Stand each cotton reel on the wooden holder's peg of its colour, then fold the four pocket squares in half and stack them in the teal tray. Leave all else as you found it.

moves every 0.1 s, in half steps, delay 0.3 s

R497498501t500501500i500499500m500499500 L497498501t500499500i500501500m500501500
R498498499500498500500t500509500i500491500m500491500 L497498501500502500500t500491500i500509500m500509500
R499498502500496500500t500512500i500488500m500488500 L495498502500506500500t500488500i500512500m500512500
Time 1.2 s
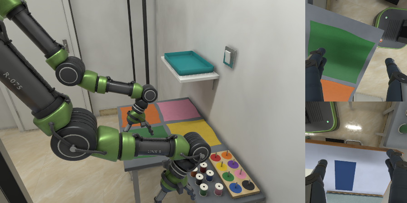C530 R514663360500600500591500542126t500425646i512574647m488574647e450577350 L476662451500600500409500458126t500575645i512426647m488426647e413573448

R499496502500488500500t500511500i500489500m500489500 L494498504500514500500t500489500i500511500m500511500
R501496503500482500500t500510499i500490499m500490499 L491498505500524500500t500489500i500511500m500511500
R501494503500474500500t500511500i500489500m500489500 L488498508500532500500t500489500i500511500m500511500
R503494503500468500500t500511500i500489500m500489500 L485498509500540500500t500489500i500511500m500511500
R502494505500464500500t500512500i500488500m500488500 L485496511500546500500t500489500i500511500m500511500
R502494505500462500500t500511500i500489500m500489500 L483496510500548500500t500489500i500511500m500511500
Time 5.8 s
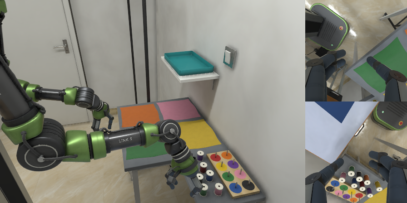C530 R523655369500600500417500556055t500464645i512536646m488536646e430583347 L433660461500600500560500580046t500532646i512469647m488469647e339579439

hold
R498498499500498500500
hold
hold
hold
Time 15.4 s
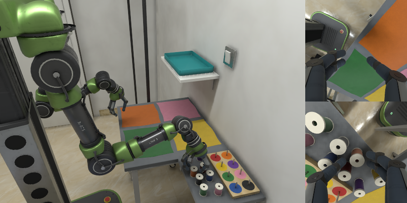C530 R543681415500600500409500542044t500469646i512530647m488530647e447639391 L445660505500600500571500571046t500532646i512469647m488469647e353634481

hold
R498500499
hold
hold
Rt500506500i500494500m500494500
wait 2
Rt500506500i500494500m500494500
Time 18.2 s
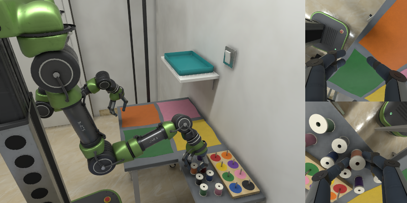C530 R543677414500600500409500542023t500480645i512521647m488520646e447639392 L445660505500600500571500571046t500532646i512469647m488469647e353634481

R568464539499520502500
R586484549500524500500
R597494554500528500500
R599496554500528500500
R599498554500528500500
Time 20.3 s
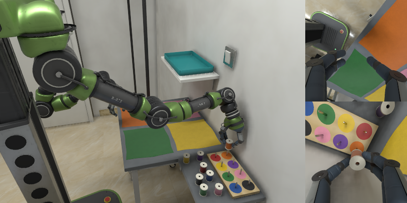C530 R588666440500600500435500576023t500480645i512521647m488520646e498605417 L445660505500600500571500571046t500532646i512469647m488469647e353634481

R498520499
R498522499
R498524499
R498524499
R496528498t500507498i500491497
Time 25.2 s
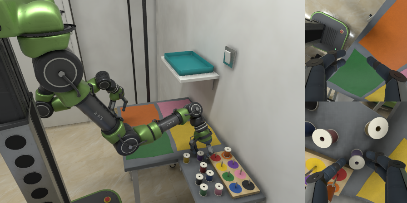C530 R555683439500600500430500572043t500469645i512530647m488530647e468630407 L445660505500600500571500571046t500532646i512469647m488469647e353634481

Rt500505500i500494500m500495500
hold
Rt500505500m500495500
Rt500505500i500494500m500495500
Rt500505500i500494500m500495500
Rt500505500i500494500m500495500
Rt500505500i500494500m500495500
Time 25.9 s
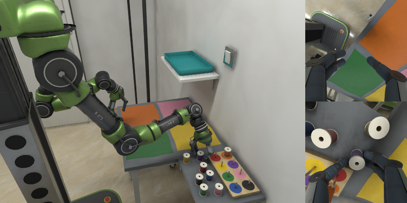C530 R555684439500600500430500572035t500473645i512525647m488526647e468630407 L445660505500600500571500571046t500532646i512469647m488469647e353634481

Rt500499500i500499500m500495500
Rt500499500m500495500
Rt500504499i500496499m500499500
Rt500509498i500494498m500498499
Rt500510497i500493498
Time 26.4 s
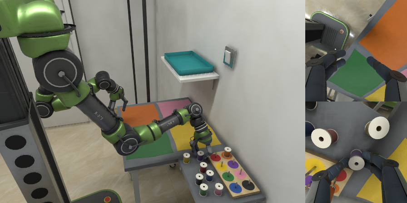C530 R555683439500600500430500572025t500478646i512520648m488520647e468630407 L445660505500600500571500571046t500532646i512469647m488469647e353634481

Rm500496498
Rt500507498m500495498
hold
hold
R498492499
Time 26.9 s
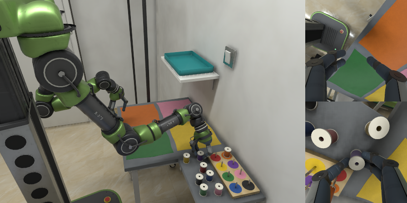C530 R555683439500600500430500572023t500479645i512519647m488519647e468630407 L445660505500600500571500571046t500532646i512469647m488469647e353634481

R498482499
R498464499
R498446499
R500428500
R503416497
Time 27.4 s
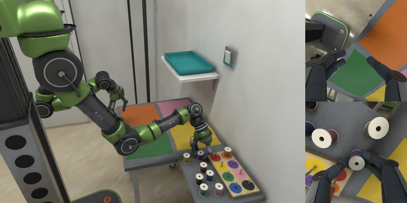C530 R555683439500600500430500572023t500479645i512519647m488519647e468630407 L445660505500600500571500571046t500532646i512469647m488469647e353634481

R516416492
R537424483500502500500
R565448473500504500500
R591470464500506500500
R607488458500506500500
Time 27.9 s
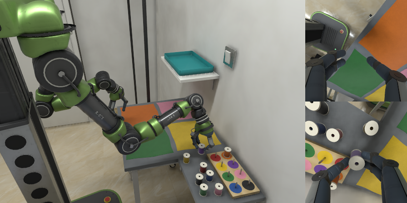C530 R555670439500600500430500572023t500479645i512519647m488519647e470630408 L445660505500600500571500571046t500532646i512469647m488469647e353634481

R614496455500506500500
R616498456500506500500t500508497i500492497m500494498
R612500456500506500500t500509497i500491497
R596506462m500493498
R573514470499504497500
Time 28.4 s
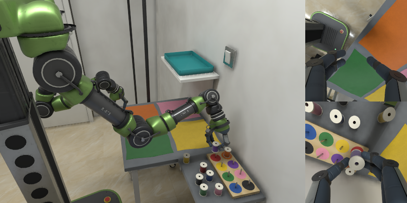C530 R572664432500600500433500574023t500479645i512519647m488519647e483622409 L445660505500600500571500571046t500532646i512469647m488469647e353634481

R543516481
R520516489
R506510496
hold
hold
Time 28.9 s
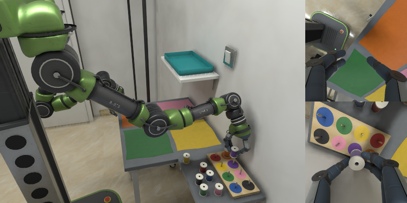C530 R590666426499600500435500576023t500479645i512519647m488519646e498609410 L445660505500600500571500571046t500532646i512469647m488469647e353634481

hold
hold
R497502501502500501500
R497504501
R497510501
R497514501501500503500
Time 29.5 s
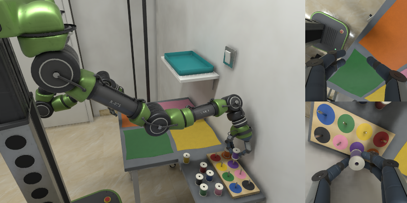C530 R591667425500600500435500576023t500479645i512519647m488519646e498609410 L445660505500600500571500571046t500532646i512469647m488469647e353634481

R496520500
R498520499
R496522498
R498522499
R496526498
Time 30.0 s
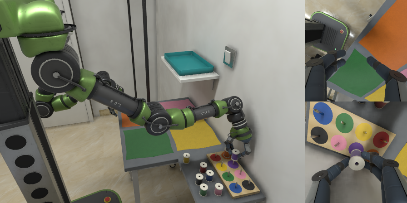C530 R591670426499600501435499576023t500479645i512519647m488519646e499608410 L445660505500600500571500571046t500532646i512469647m488469647e353634481

R498528499
R498528499
R498526499
R498520499
R498512499
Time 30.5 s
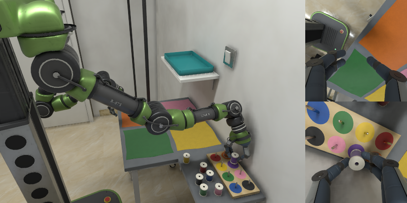C530 R591675425498600500435499576023t500479645i512519647m488519646e500607410 L445660505500600500571500571046t500532646i512469647m488469647e353634481

hold
R498500499501500498500
hold
hold
hold
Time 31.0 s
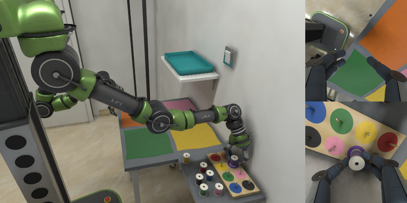C530 R591679425499600501435499576023t500479645i512519647m488519646e500606410 L445660505500600500571500571046t500532646i512469647m488469647e353634481

R497498501t500507498i500493498m500495498
Rt500502499i500498499m500498499
Rt500499500i500501500m500501500
R498498499t500498500i500502500m500502500
Ri500502500m500502500
Rt500499500
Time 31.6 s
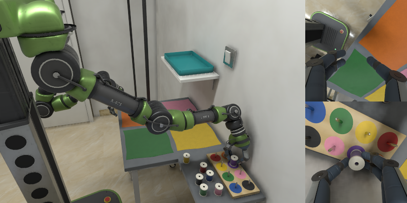C530 R591679426499600501435499576024t500479645i512520647m488519646e500607410 L445660505500600500571500571046t500532646i512469647m488469647e353634481

hold
R498496499
R498494499t500498500i500503500m500503500
R498492499
R498490499t500497500i500504499m500504500
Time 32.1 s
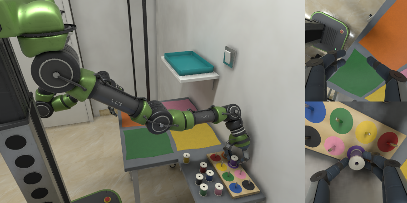C530 R591679426499600501435499576028t500477645i512522647m488521646e500607410 L445660505500600500571500571046t500532646i512469647m488469647e353634481

R498490499t500496500i500503499m500504500
R496490498t500497500
hold
hold
hold
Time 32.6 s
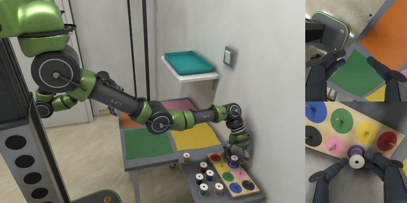C530 R591678426499600501435499576036t500473645i512526646m488525646e500607410 L445660505500600500571500571046t500532646i512469647m488469647e353634481

R497498501
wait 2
R498494499
R498490499t500497500i500503500m500503500
R498480499
R496470498m500503500
R492456492
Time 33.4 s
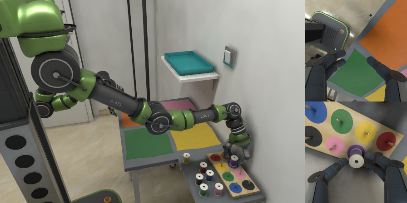C530 R591677426499600501435499576038t500472645i512527646m488527647e500607410 L445660505500600500571500571046t500532646i512469647m488469647e353634481

R485448483500498500500
R468458458500496500500
R450474433500494500500
R432492413500492500500
R427498404500490500500
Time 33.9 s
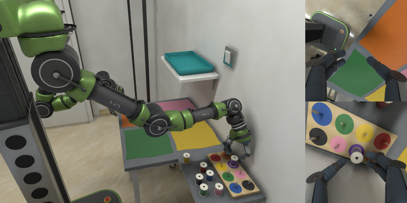C530 R590670424499600501435499576044t500469646i512529646m488530647e498609409 L445660505500600500571500571046t500532646i512469647m488469647e353634481

R424502403498490499500
R424502403498490499500
R423504405498490499500
R427506406498490499500
R438520420
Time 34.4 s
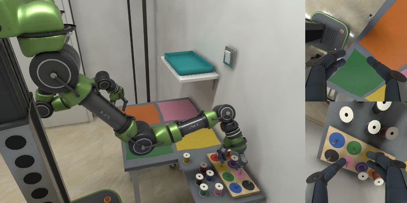C530 R579668410500600501431499573044t500469646i512529646m488530647e485623400 L445660505500600500571500571046t500532646i512469647m488469647e353634481

R452534439500494500500
R470548463
R484554480
R492552492
R496544498
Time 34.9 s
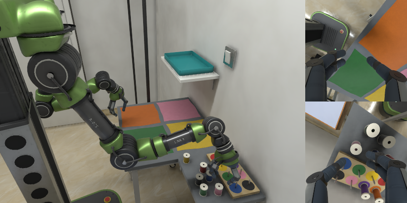C530 R566672392500600500427500568044t500469646i512529646m488530647e470632392 L445660505500600500571500571046t500532646i512469647m488469647e353634481

R498530499
R497520501
hold
hold
hold
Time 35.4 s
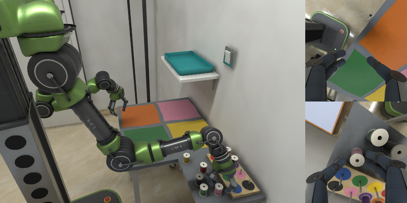C530 R565681390500600500427500568044t500469646i512529646m488530647e467634390 L445660505500600500571500571046t500532646i512469647m488469647e353634481

hold
Rt500504500i500496500m500496500
Rt500505500m500495500
Rt500505500i500496500m500495500
Rt500505500i500496500m500495500
Rt500505500i500496500m500495500
Rt500505500i500496500m500495500
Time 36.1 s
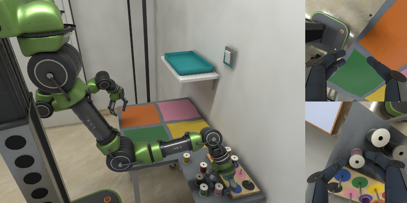C530 R565682390500600500427500568039t500472646i512527646m488527647e466634390 L445660505500600500571500571046t500532646i512469647m488469647e353634481

Rt500505500i500496500m500495500
Rt500505500i500496500m500495500
Rt500500499i500501500m500495500
Rt500503499i500498499m500498499
Rt500506498i500496499m500496499
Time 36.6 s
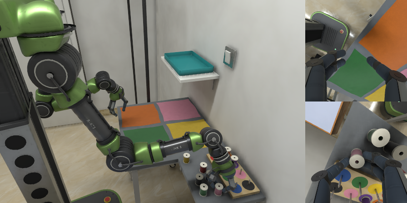C530 R565682390500600500427500568026t500478646i512522646m488521647e466634390 L445660505500600500571500571046t500532646i512469647m488469647e353634481

Rt500509497i500494498m500496498
Rt500506498i500496499
Rt500506498
Ri500495499m500495498
hold
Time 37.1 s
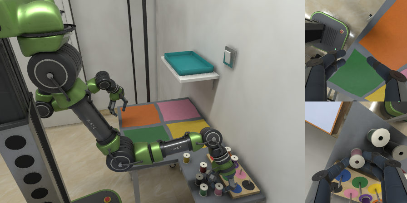C530 R565682390500600500427500568024t500480645i512521646m488519647e466634390 L445660505500600500571500571046t500532646i512469647m488469647e353634481

hold
R498492499m500494499
R498482499t500506498
R498464499
R498448499t500507498i500494498m500494498
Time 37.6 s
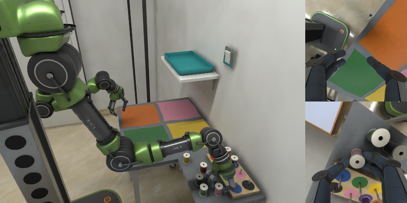C530 R565682390500600500427500568023t500480645i512522646m488520646e466634390 L445660505500600500571500571046t500532646i512469647m488469647e353634481

R498430499
R500418500
R511416509m500494498
R525422517
R552444535500502500500m500493498
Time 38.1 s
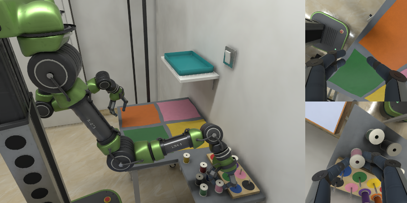C530 R565675390500600500427500568023t500480645i512521646m488519647e467633391 L445660505500600500571500571046t500532646i512469647m488469647e353634481

R572468550499504502500t500508498
R589486561500506500500
R596494566500506500500
R599498568
R596500566500504500500
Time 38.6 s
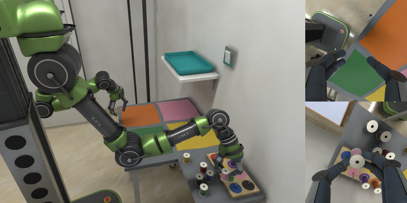C530 R569663393500600500427500568023t500480645i512521646m488519647e476629393 L445660505500600500571500571046t500532646i512469647m488469647e353634481

R581506556501504498500
R560512543
R535516526
R516514513
R503510503
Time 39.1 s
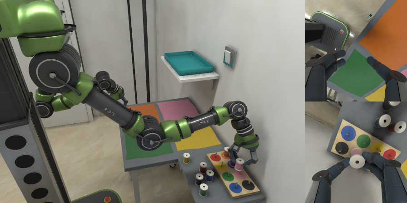C530 R590663407499600500430499571023t500480645i512521646m488519647e494615400 L445660505500600500571500571046t500532646i512469647m488469647e353634481

hold
hold
hold
hold
R497502501
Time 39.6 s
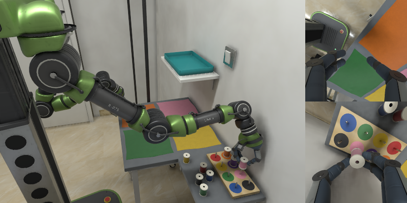C530 R595665410500600500430500572023t500480645i512521646m488519647e498611402 L445660505500600500571500571046t500532646i512469647m488469647e353634481

R497504501
R497510501502500501500
R497516501
R497518501
R497520501
R498522499
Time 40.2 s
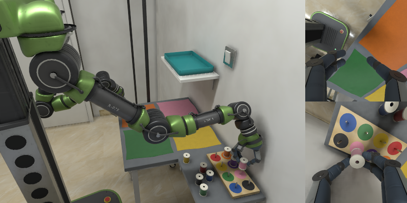C530 R595667411500600500430500571023t500480645i512521646m488519647e498611402 L445660505500600500571500571046t500532646i512469647m488469647e353634481

R498524499
R498526499
R498528499
R497528501
R497526501
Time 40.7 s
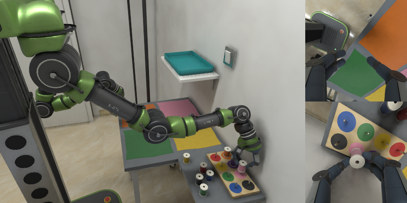C530 R595671411500600501430499572023t500480645i512521646m488519647e498611402 L445660505500600500571500571046t500532646i512469647m488469647e353634481

R498518499
R498512499
R498506499
hold
hold
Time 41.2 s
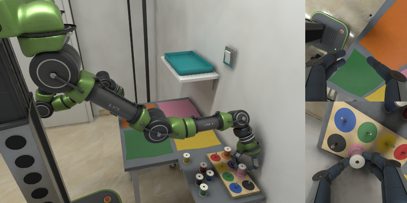C530 R595676411500600501430499572023t500480645i512521646m488519647e499610402 L445660505500600500571500571046t500532646i512469647m488469647e353634481

hold
Rt500506498i500495499m500494498
Rt500502500i500498500m500498500
Rt500499500i500501500m500501500
Rt500498500i500502500m500502500
Rt500497500i500503500m500503500
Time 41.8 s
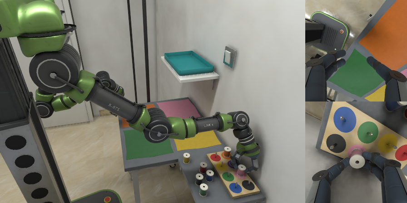C530 R595677411500600501430499572023t500480645i512521646m488519647e499610402 L445660505500600500571500571046t500532646i512469647m488469647e353634481

Rt500496500i500504500m500504500
Rt500495500i500504500m500505500
Ri500501500
hold
hold
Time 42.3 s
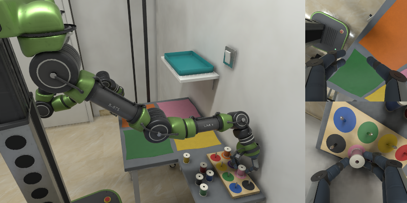C530 R595677411500600501430499572030t500477646i512524647m488522647e499610402 L445660505500600500571500571046t500532646i512469647m488469647e353634481

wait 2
R498494499
R498490499t500496500i500504500m500504500
R498480499
R496468500i500504500
R490452498
R476444496500498500500
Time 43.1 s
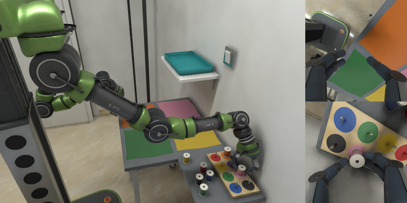C530 R595677411500600501430499571037t500472646i512526647m488527647e499610402 L445660505500600500571500571046t500532646i512469647m488469647e353634481

R445454492500492500500
R410474486500486500500
R384492482500484500500
R373500481498482499500
R370502480498482499500
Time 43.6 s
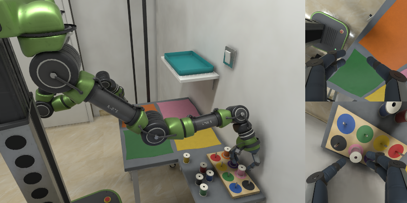C530 R592669410500600501429499571044t500469646i512530647m488530647e495614401 L445660505500600500571500571046t500532646i512469647m488469647e353634481

R370502480499480502500
R370502480499480502500
R374504480499482502500
R386518482499484502500
R407532485500488500500
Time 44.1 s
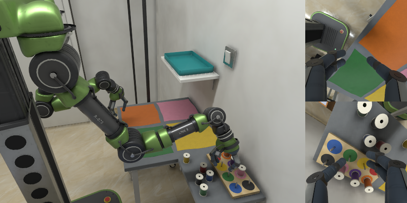C530 R571669407501600501422500563044t500469646i512530647m488530647e473630396 L445660505500600500571500571046t500532646i512469647m488469647e353634481

R438548491500492500500
R467556495
R487554499
R496546498
R498532499
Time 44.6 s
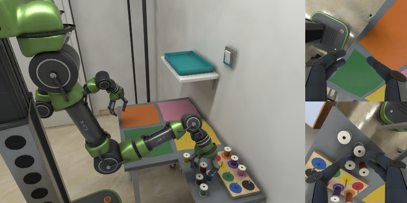C530 R549672404500600500416500554044t500469646i512530647m488530647e452638391 L445660505500600500571500571046t500532646i512469647m488469647e353634481

R498520499
R498510499
hold
hold
R498500499
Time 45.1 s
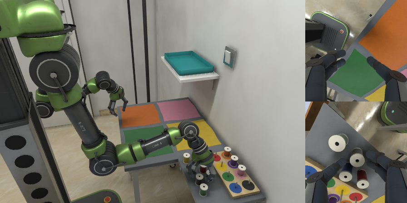C530 R547681403500600500415500553044t500469646i512530647m488530647e449639390 L445660505500600500571500571046t500532646i512469647m488469647e353634481

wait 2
Rt500505500i500495500m500494500
hold
Rt500505500i500495500
Rt500505500i500495500m500494500
Rt500505500i500495500m500494500
